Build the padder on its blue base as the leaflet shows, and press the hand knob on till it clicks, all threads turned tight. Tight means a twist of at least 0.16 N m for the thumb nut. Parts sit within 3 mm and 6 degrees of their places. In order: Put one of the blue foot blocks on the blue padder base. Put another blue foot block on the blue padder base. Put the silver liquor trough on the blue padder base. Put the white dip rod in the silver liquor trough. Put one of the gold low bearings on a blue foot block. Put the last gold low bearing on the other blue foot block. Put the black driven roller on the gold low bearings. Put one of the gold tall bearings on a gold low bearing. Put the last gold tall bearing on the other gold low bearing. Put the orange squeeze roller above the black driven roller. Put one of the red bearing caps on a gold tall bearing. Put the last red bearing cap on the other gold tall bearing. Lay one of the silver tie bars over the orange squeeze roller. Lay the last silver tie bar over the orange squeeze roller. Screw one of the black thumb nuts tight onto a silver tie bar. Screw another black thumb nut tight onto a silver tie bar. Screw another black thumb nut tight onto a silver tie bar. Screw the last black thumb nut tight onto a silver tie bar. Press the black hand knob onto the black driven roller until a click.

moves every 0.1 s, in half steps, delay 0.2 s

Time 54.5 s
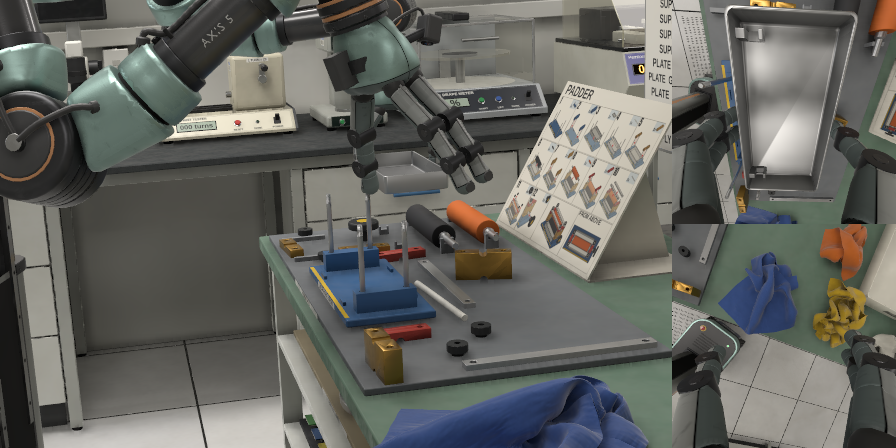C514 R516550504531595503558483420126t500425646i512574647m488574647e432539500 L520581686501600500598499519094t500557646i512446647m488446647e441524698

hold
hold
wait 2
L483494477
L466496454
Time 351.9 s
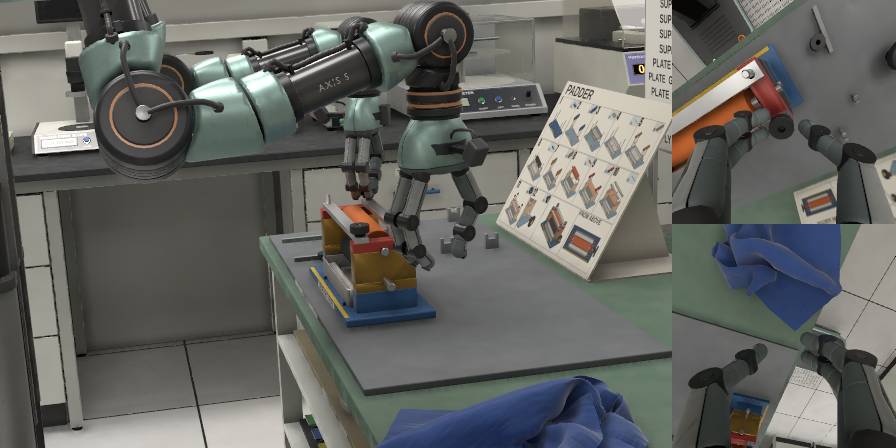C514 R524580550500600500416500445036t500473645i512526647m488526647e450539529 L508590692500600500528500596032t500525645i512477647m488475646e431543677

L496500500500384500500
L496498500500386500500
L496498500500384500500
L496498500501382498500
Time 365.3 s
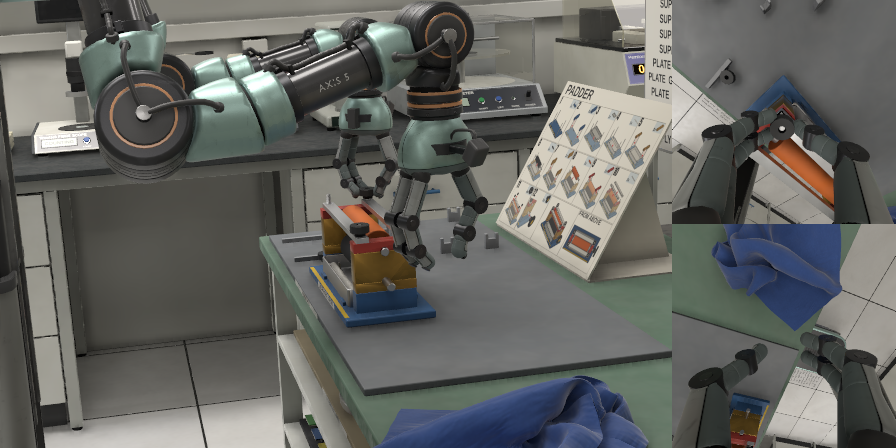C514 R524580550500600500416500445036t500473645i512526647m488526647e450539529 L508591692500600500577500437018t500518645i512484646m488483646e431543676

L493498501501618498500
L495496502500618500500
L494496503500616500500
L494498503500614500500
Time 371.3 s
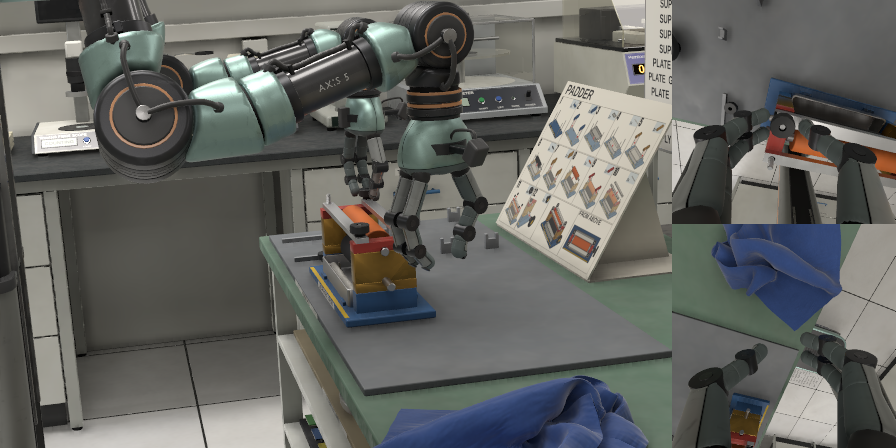C514 R524580550500600500416500445036t500473645i512526647m488526647e450539529 L508591691500600500558500418032t500525645i512476647m488476647e430543675

L499498502498386499500
L498498503500416500500
L498498503500464500500
L497498501500492500500
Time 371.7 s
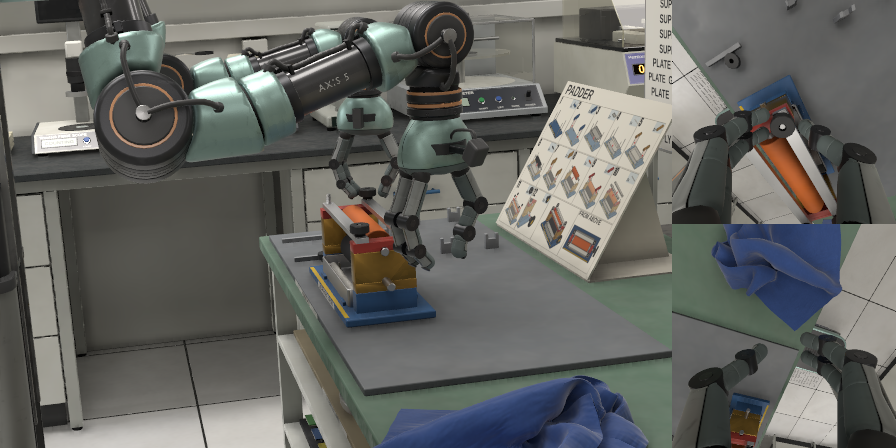C514 R524580550500600500416500445036t500473645i512526647m488526647e450539529 L508590692500600500598500478032t500525645i512476647m488476647e431543676

L498498499
Lt500499500i500502500m500502500
Lt500495500i500506500m500505500
hold
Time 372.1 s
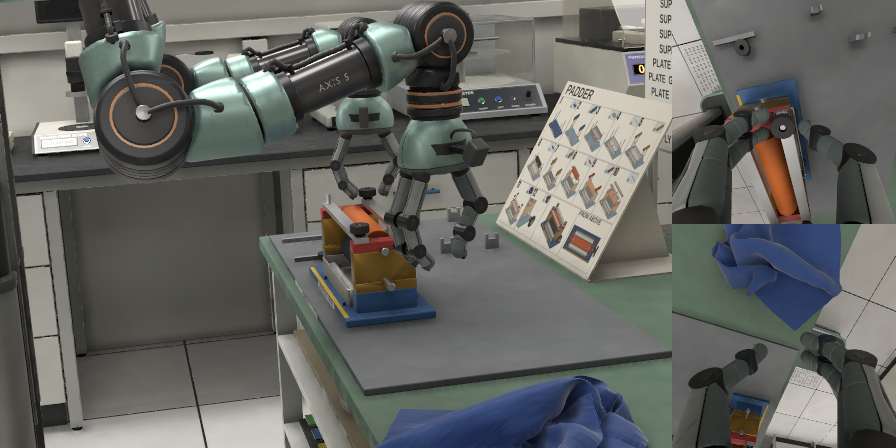C514 R524580550500600500416500445036t500473645i512526647m488526647e450539529 L508590692500600500600500495032t500525645i512476647m488476647e431543676

Lt500495500i500506500m500505500
Lt500495500i500506500m500505500
Lt500500501i500506500m500502500
Lt500494498i500506498m500505498
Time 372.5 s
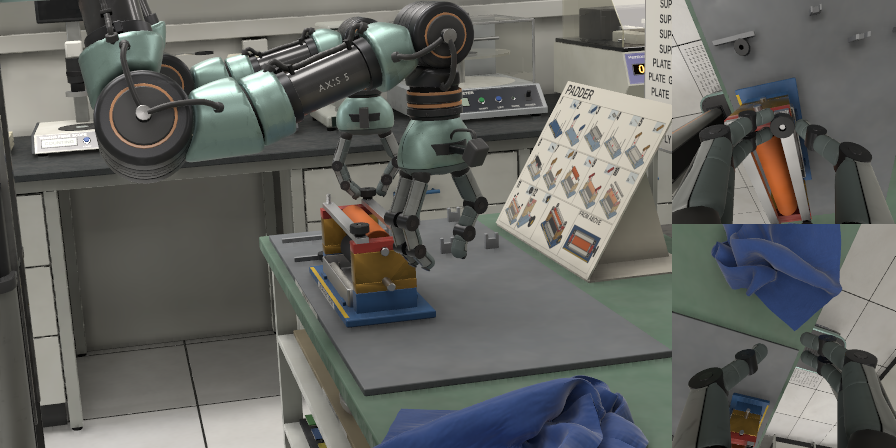C514 R524580550500600500416500445036t500473645i512526647m488526647e450539529 L508590692500600500600500494022t500520645i512481647m488480647e431543676

Lt500484493i500512494m500512495
Lt500475487i500518491m500518492
L498498499500534500500i500519492m500518493
L498498499500580500500t500476488i500519492m500519492
L497498498501608498500m500519493
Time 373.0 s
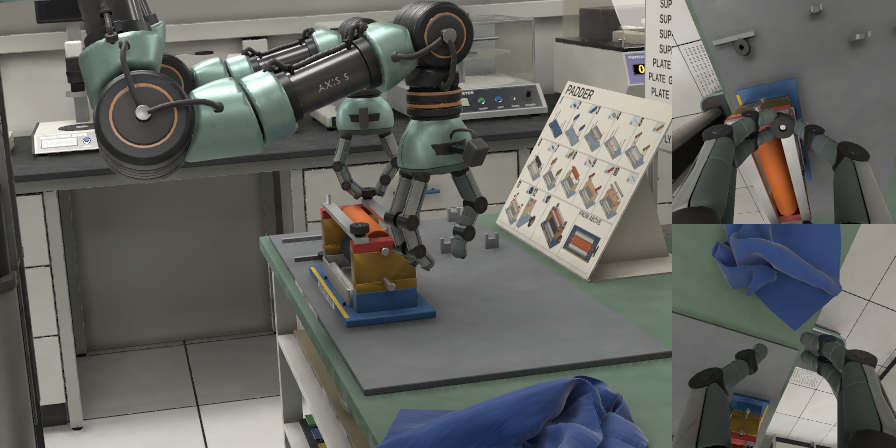C514 R524580550500600500416500445036t500473645i512526647m488526647e450539529 L508591692500600500600500494017t500518645i512484646m488483646e431543676

L497496498501614498500t500477489
L497496498500614500500
L496498500500614500500
L496498500498616499500
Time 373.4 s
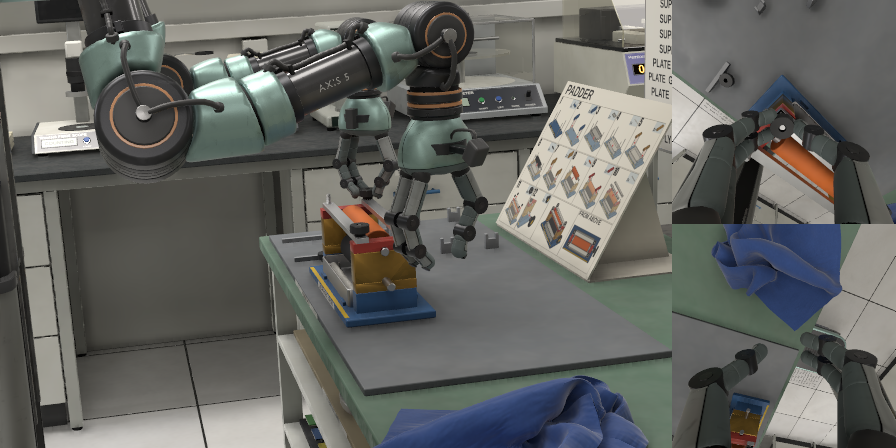C514 R524580550500600500416500445036t500473645i512526647m488526647e450539529 L508591691500600500573500432017t500517644i512484646m488483646e430543675

L496496500500616500500
L496496500500616500500
L495496502500616500500
L495496502498616499500
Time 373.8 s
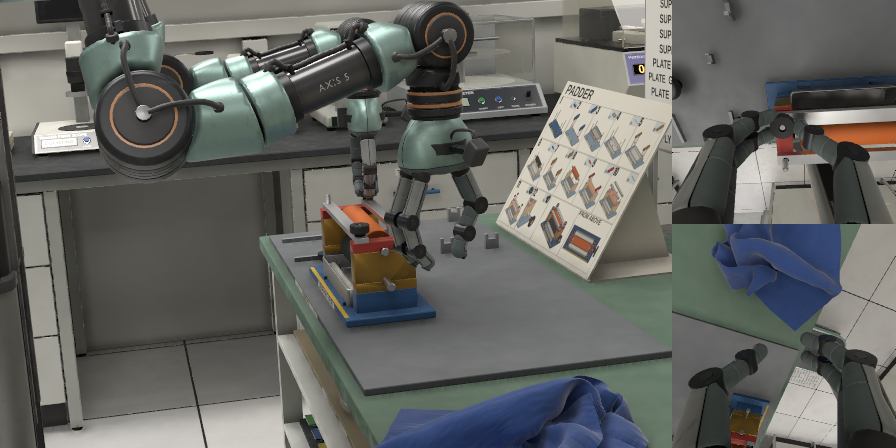C514 R524580550500600500416500445036t500473645i512526647m488526647e450539529 L508591691500600500498500400017t500518644i512484646m488483646e430543675

L495496502500616500500
L495496502500614500500
L496496503500616500500
L496496503500616500500
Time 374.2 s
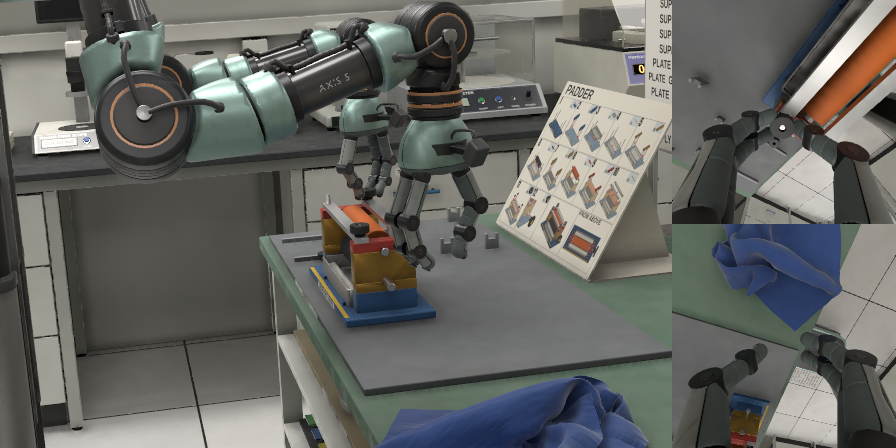C514 R525580550500600500416500445036t500473645i512526647m488526647e450539529 L507591691500600500424500435017t500517644i512484646m488483646e430544675

L496496503500616500500
L498496503500614500500
L498496503500616500500
L498496503500618500500
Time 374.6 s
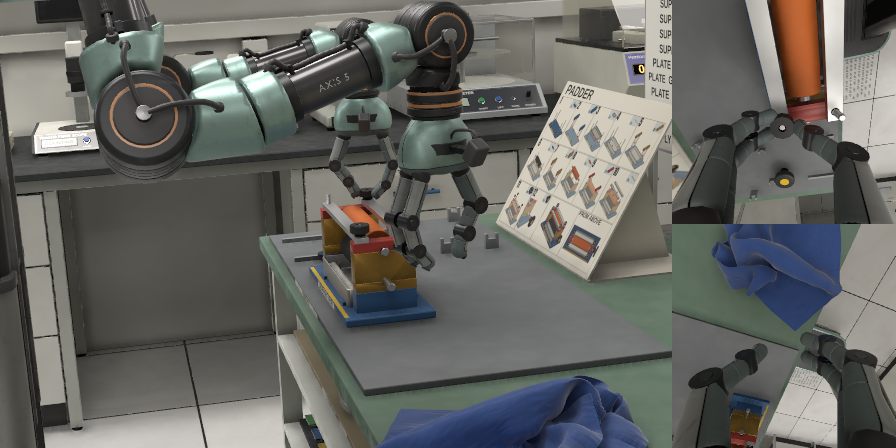C514 R524580550500600500416500445036t500473645i512526647m488526647e450539529 L507591692500600500401500514017t500517644i512484646m488483646e430544676

L498496503500616500500
L499496502500616500500
L499496502500614500500
L499496502500616500500
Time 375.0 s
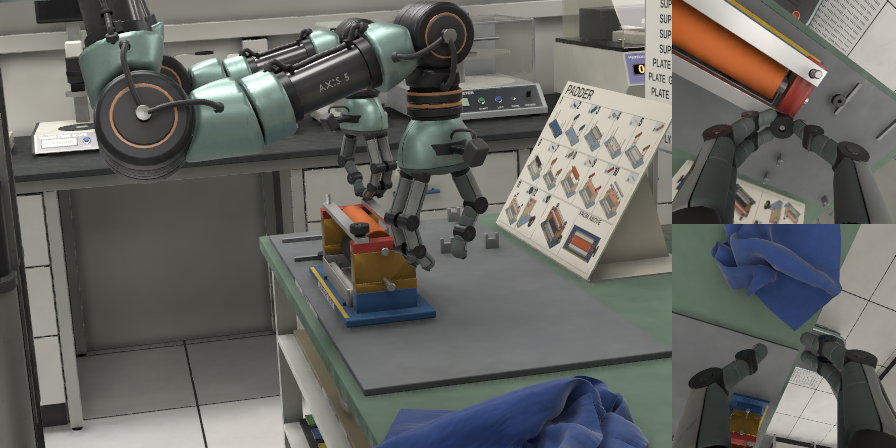C514 R524580550500600500416500445036t500473645i512526647m488526647e450539529 L507591692500600500445500584017t500517644i512484646m488483646e430544676

L499496502501616498500
L500496500501616498500
L500496500501616498500
L500496500502618501500
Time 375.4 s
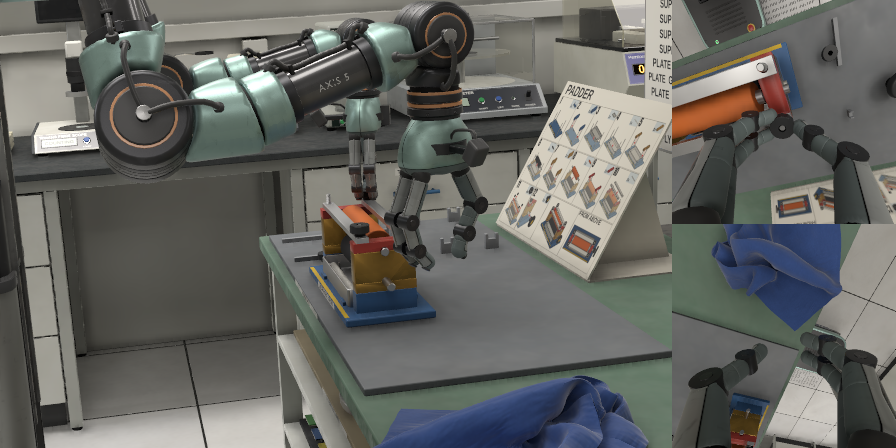C514 R525580550500600500416500445036t500473645i512526647m488526647e450539529 L508591692500600499526501597017t500517644i512484646m488483646e430543677

L500496500502594501500
L498496499500552500500
hold
hold
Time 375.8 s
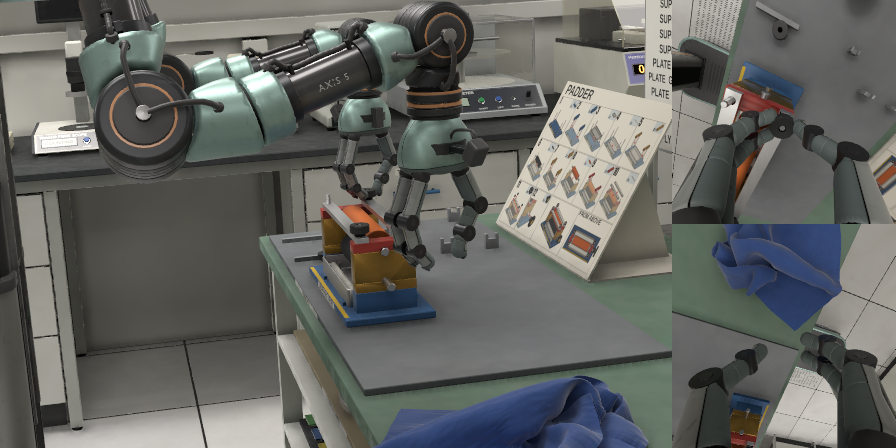C514 R524580550500600500416500445036t500473645i512526647m488526647e450539529 L508591692500600500587500549017t500517644i512484646m488483646e431543676

L497496501501502498500t500481492i500515494m500516494
L498496499501504498500t500493497i500506498m500506498
Lt500501500i500499500m500499500
L499498502500494500500t500502500i500498500m500498500
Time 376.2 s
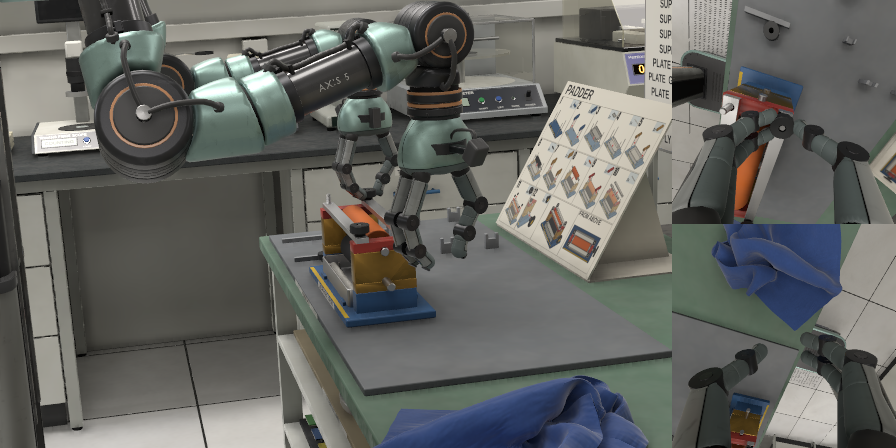C514 R524580550500600500416500445036t500473645i512526647m488526647e450539529 L508591692500600500590500543017t500518644i512484646m488483646e431543676

L499500502500456500500t500502500i500497500m500497500
L497500501500414500500t500503500i500496500m500496500
L496500500500394500500
L495498502500390500500i500497500
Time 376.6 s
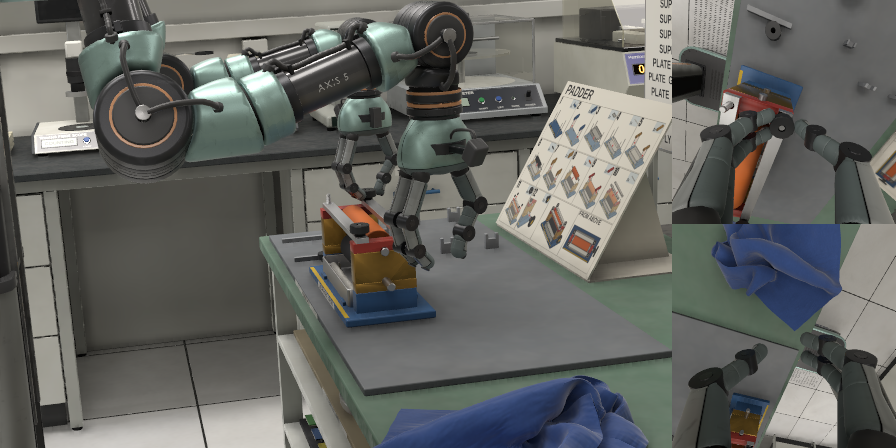C514 R524580550500600500416500445036t500473645i512526647m488526647e450539529 L508591692500600500585500553022t500520645i512482647m488479647e431543676

L495498502500390500500i500497500
L495498502500388500500t500501500
L496500500500390500500t500502500
L496500500500390500500m500499500
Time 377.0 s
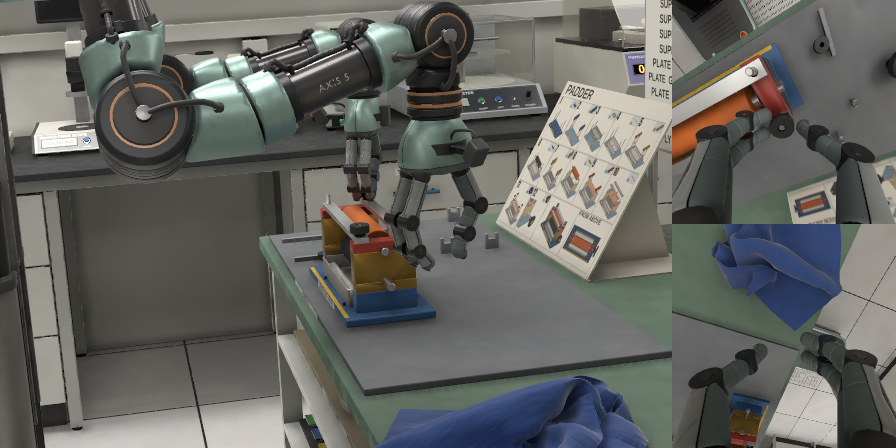C514 R524580550500600500416500445036t500473645i512526647m488526647e450539529 L508591692500600500522500598028t500523645i512478647m488477647e430543676

L496498500498390499500
L496498500498390499500
L496498500500390500500
L497498498500390500500
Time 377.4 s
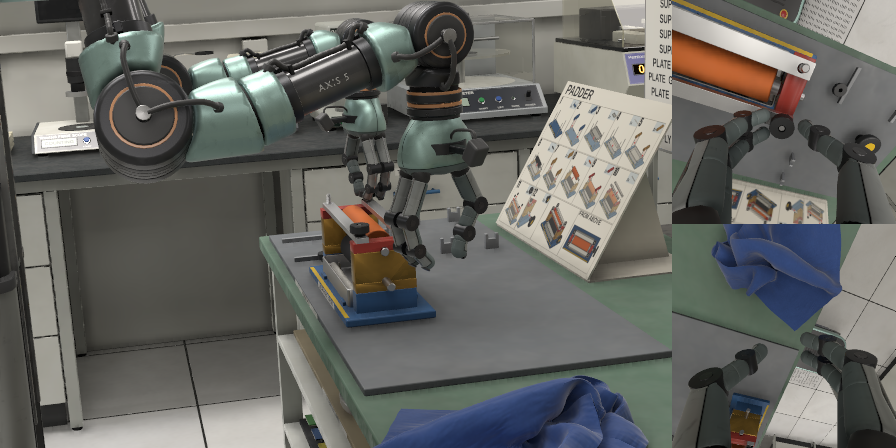C514 R524580550500600500416500445036t500473645i512526647m488526647e450539529 L507591692500600500445500583031t500524645i512476647m488476647e430544676

L497498498500390500500
L498500499500390500500
L498500499500392500500
L499498497500392500500
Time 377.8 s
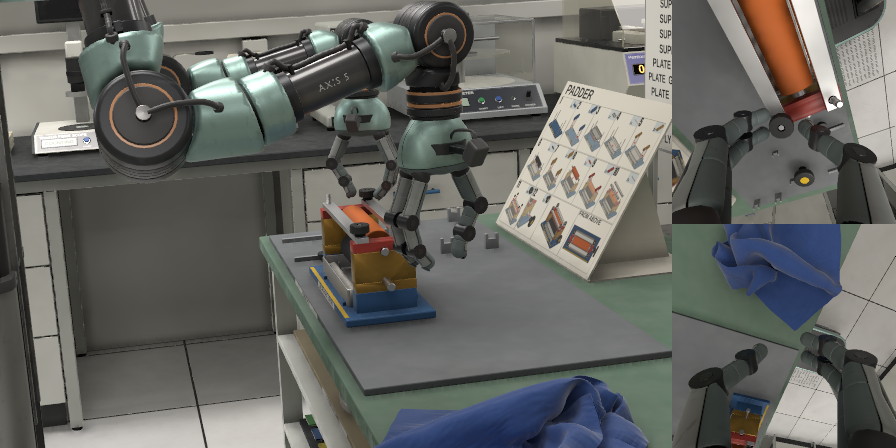C514 R524580550500600500416500445036t500473645i512526647m488526647e450539529 L507591692500600500402500518031t500524645i512476647m488476647e429544676

L499498497500388500500
L498498499500390500500
L500498500500388500500
L500498500501396498500
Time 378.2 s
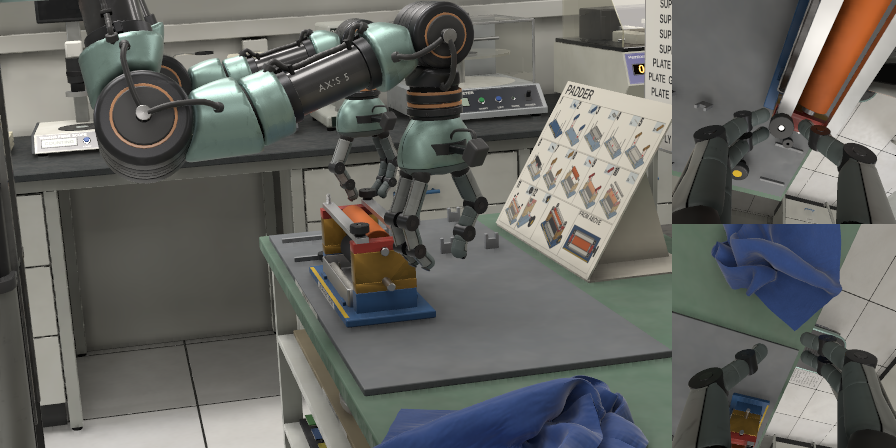C514 R524580550500600500416500445036t500473645i512526647m488526647e450539529 L507591691500600500419500442031t500524645i512476647m488476647e430544675

L500498500501434498500
hold
L497498501
hold
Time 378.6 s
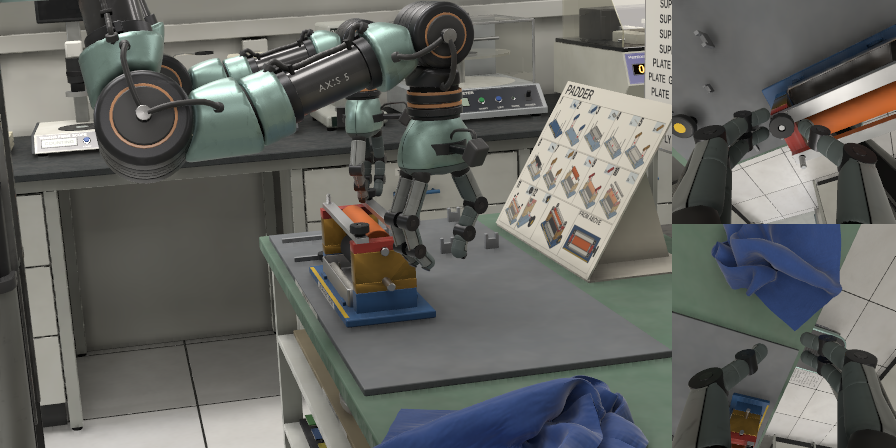C514 R524580550500600500416500445036t500473645i512526647m488526647e450539529 L508591691500600500475500403031t500524645i512476647m488476647e430544675

hold
hold
hold
L497500501
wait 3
Lt500496501i500505500m500505500
L499498502
Lt500496500i500505500m500505500
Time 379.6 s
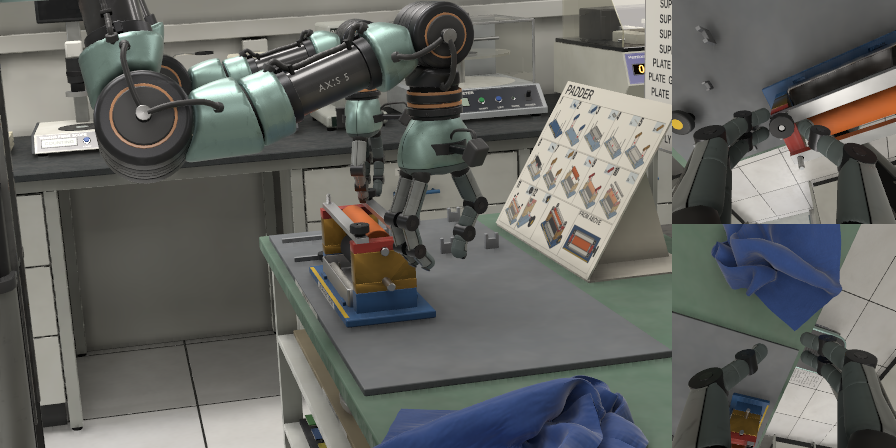C514 R524580550500600500416500445036t500473645i512526647m488526647e450539529 L507591691500600500475500403031t500524645i512476647m488476647e430544675

Lt500495500i500505500m500505500
Lt500494500i500505500m500505500
Lt500499500i500506500m500501500
Lt500495497i500504498m500504498
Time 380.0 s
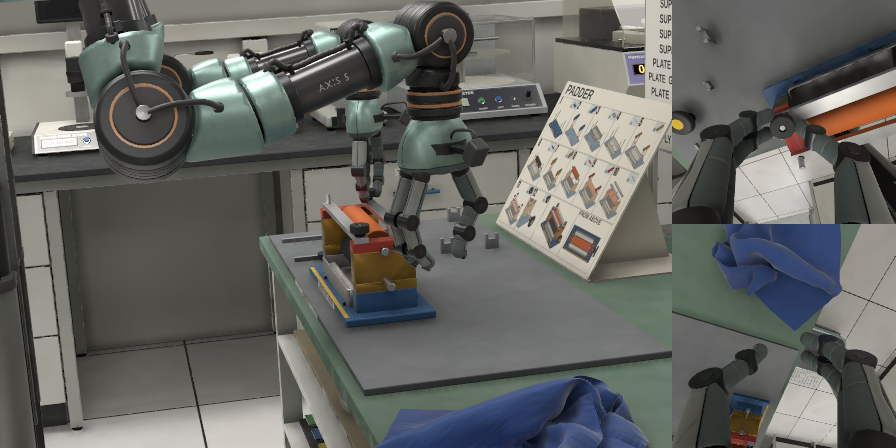C514 R524580550500600500416500445036t500473645i512526647m488526647e450539529 L508591691500600500475500403020t500519646i512483647m488482647e430544675

Lt500485493i500511495m500512495
Lt500477489i500517492m500518493
Lt500482493i500513495m500513495
L497498501498524499500i500513495
L496498503498566499500t500483493m500513496
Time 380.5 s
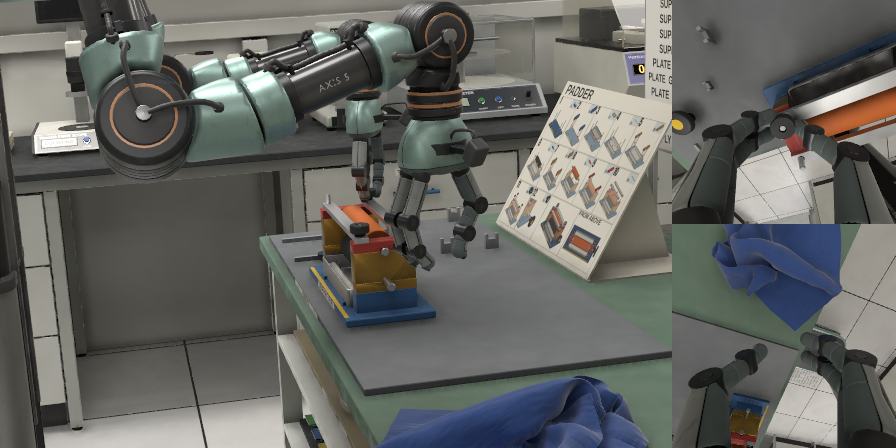C514 R525580550500600500416500445036t500473645i512526647m488526647e450539529 L508591691500600500475500403017t500518645i512484646m488483646e430544675

L496498503500598500500t500482492i500514495m500513495
L496498503500610500500m500514495
L496498503500610500500t500480491i500515494m500515494
L496498503500610500500t500478490i500517493m500517494
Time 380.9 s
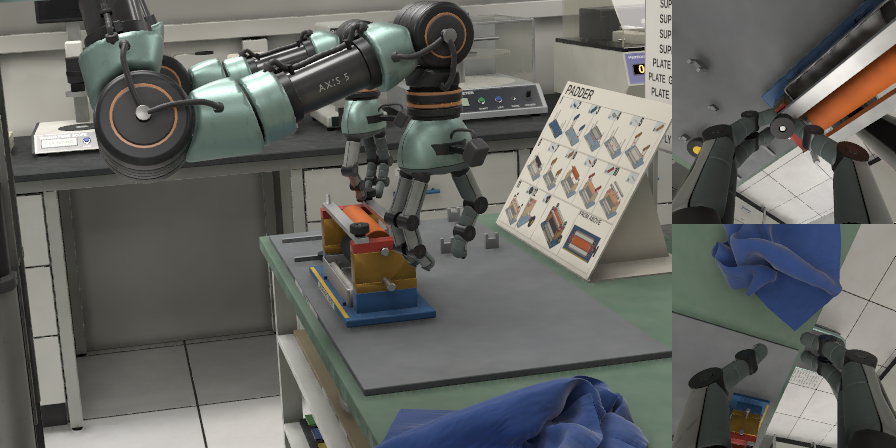C514 R524580550500600500416500445036t500473645i512526647m488526647e450539529 L507591691500600500438500421017t500518645i512484646m488483646e430544676

L496498503500612500500t500476488i500519492m500518493
L498498503500614500500
L498498503500612500500
L498496503500612500500t500477489
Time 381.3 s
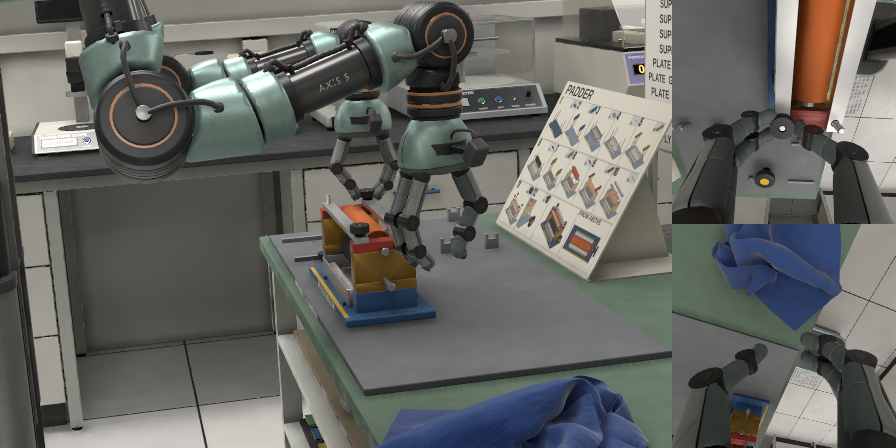C514 R524580550500600500416500445036t500473645i512526647m488526647e450539529 L507591692500600500400500491016t500517645i512484646m488483646e430544676

L498496503500586500500
L498496503500542500500
hold
hold
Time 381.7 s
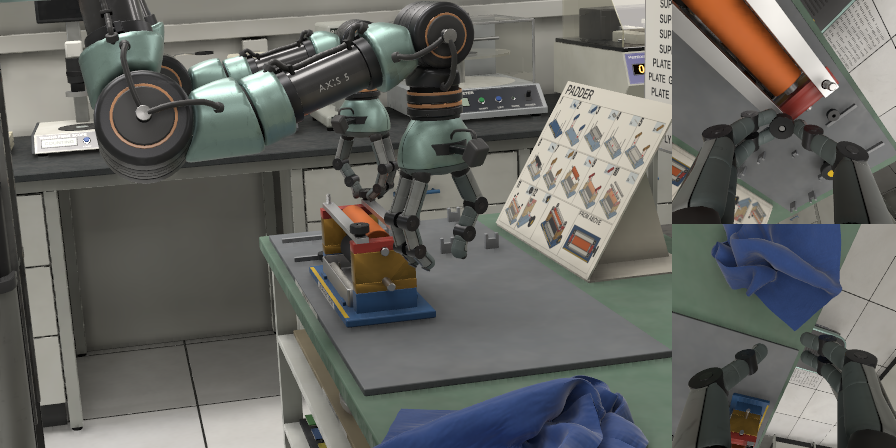C514 R525580550500600500416500445036t500473645i512526647m488526647e450539529 L507591692500600500423500564016t500517645i512484646m488483646e430544676

L498498503500548500500
L498498503501596498500
L499496502501618498500
L499496502502612501500
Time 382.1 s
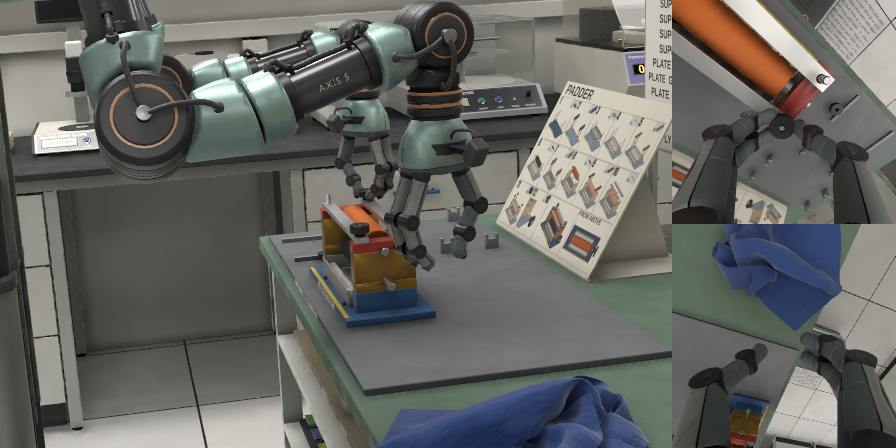C514 R524580550500600500416500445036t500473645i512526647m488526647e450539529 L507591692500600499432500573016t500517645i512484646m488483646e430544677

L496498500501574503500i500523490m500516493
Li500526489m500513494
L490498501500506500500
L490498501
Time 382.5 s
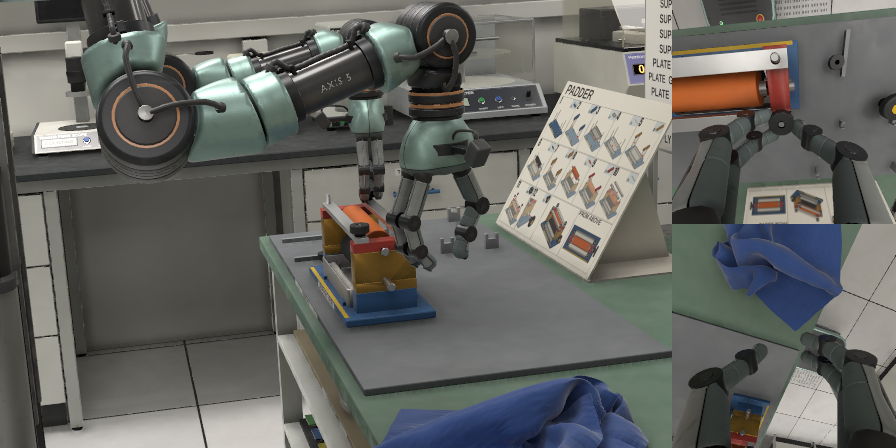C514 R525580550500600500416500445036t500473645i512526647m488526647e450539529 L509591692500600500496500600015t500516644i512479647m488488645e431543677

Lt500484492i500521492m500509496
Lt500494498i500507498m500503499
L490496501t500501500i500499500m500499500
L490494501t500502500i500498500m500498500
L491490500t500503500i500497500m500497500
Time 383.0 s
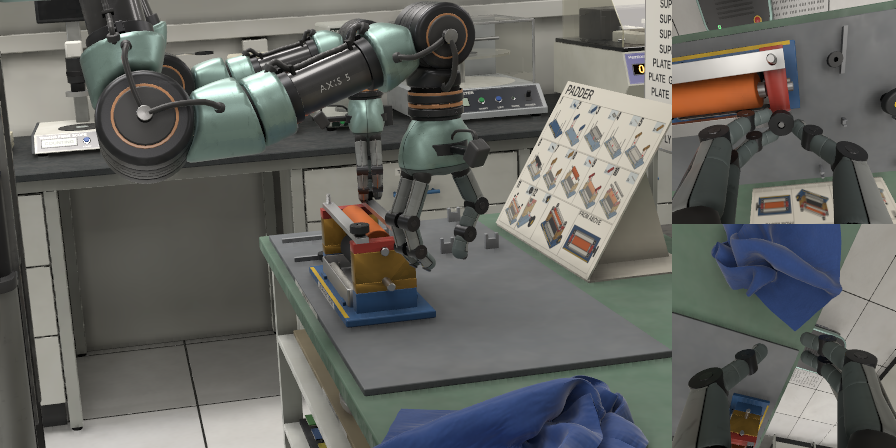C514 R525580550500600500416500445036t500473645i512526647m488526647e450539528 L509591692501600500499500600017t500517645i512479647m488487646e430543677

L493466501t500504500i500497500m500497500
L492444502500496500500t500509500i500494499m500490499
L487446511500482500500i500497499m500489499
L482466520499462502500m500492500
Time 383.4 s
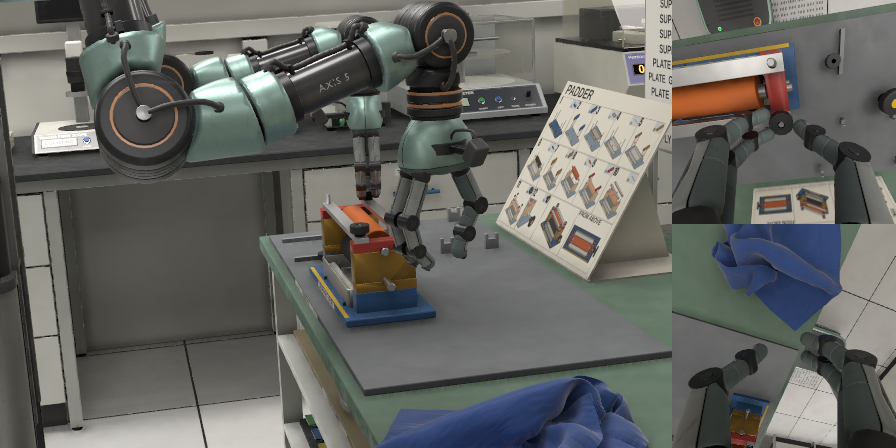C514 R524580550500600500416500445036t500473645i512526647m488526647e450539528 L508588693500600500499500600024t500520645i512476648m488482647e431543677

L474482531499440502500t500503501
L467494539498426499500
L462498543498420499500
L460498542500420500500
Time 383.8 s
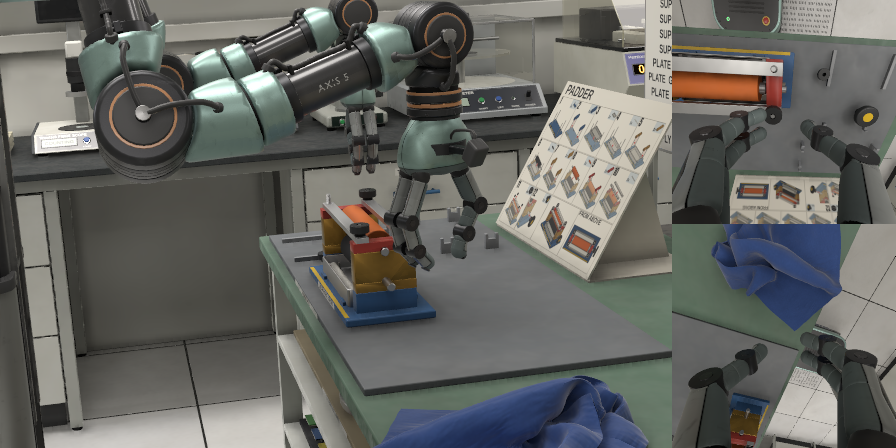C514 R524580550500600500416500445036t500473645i512526647m488526647e450539529 L504580696500600500474500596037t500527645i512473647m488473646e429543681

L460498542500420500500
L461500540500420500500
L463500541499420502500
L467502539499426502500
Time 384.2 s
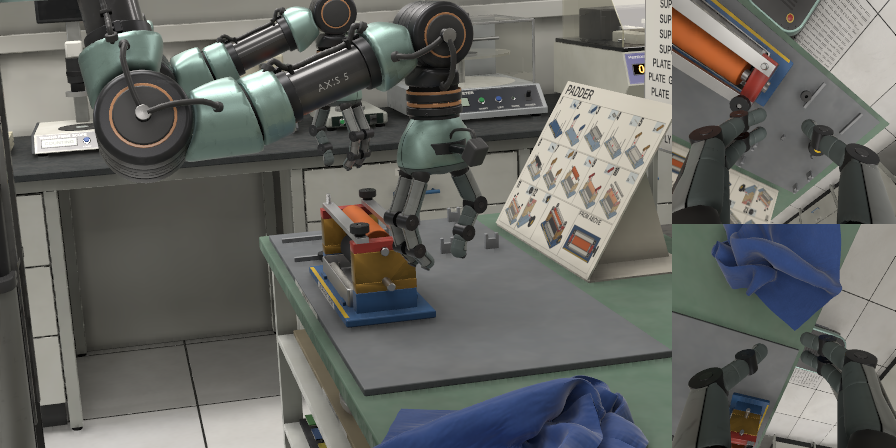C514 R524580551500600500416500445036t500473645i512526647m488526647e450539529 L497580705500600500425500566038t500528646i512473647m488473646e421543692

L471526532500438500500
L478554522500452500500
L486584513500470500500
L492596507501486498500
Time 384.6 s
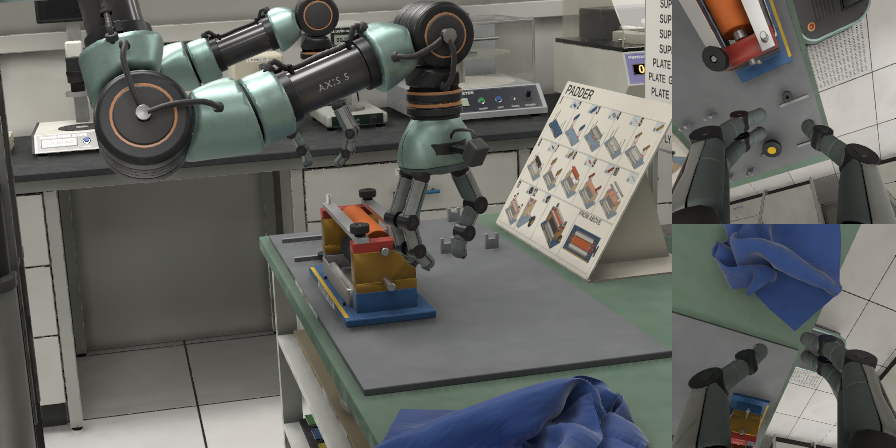C514 R524580551500600500416500445036t500473645i512526647m488526647e450539529 L490582713500600500402500519038t500528646i512473647m488473646e413541703

L495590502
L498568499
L498536499
L498510499
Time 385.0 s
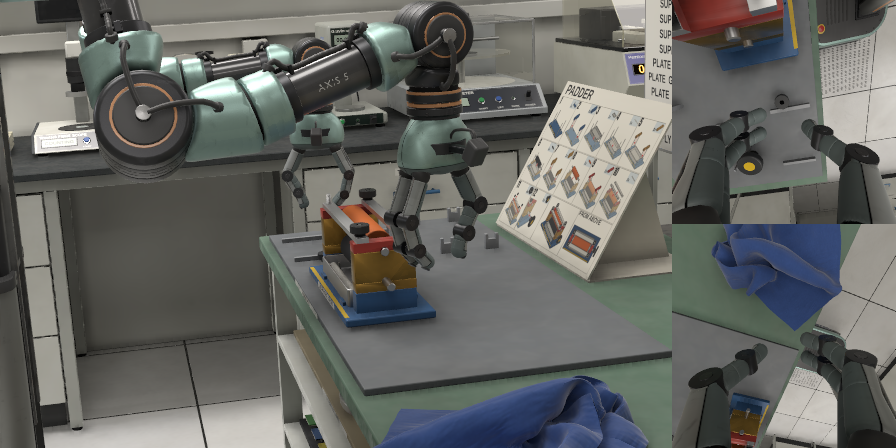C514 R524580550500600500416500445036t500473645i512526647m488526647e450539529 L488601715500600500400500504038t500528646i512473647m488473646e410542699

hold
hold
hold
hold
hold
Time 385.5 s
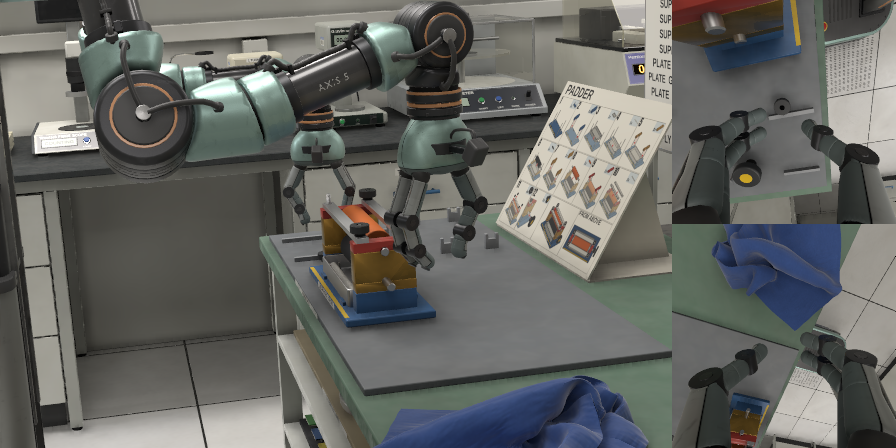C514 R524580550500600500416500445036t500473645i512526647m488526647e450539529 L488606715500600500400500505038t500528646i512473647m488473646e410543698

L498520499
L499540497
L500554496
L500556496
L498548499500500500500
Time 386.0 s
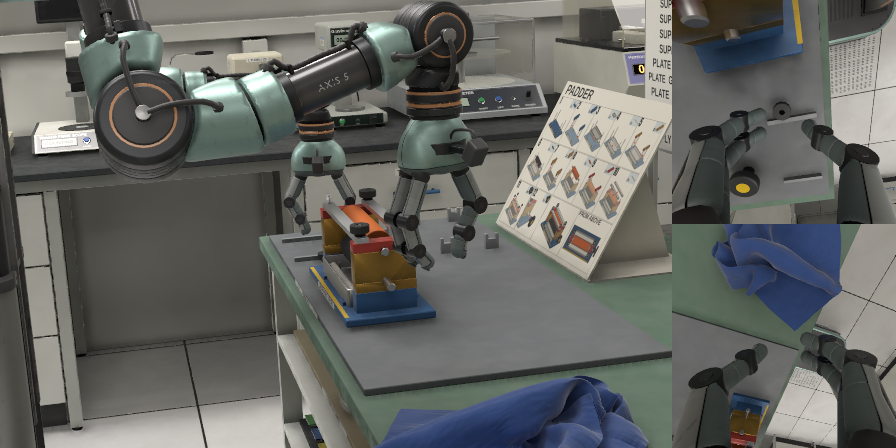C514 R524580550500600500416500445036t500473645i512526647m488526647e450539529 L488612715500600500400500505038t500528646i512473647m488473646e411543697

L498532499
L498518499
L498510499
hold
